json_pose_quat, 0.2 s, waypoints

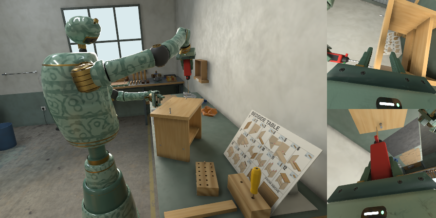R 618 -7 1308, 32 37 -87, -77 63 -2, 42. L 462 63 1091, 18 -98 0, -2 -1 -100, 50. Base. Camera 73 -1051 1443, 31 89 -32, 93 -35 -7
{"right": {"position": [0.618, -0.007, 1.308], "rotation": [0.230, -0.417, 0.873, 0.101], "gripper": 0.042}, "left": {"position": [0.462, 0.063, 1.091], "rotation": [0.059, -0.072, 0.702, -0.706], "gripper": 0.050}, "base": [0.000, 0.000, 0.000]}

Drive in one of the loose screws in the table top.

{"right": {"position": [0.613, 0.013, 1.311], "rotation": [0.230, -0.427, 0.868, 0.108], "gripper": 0.031}}
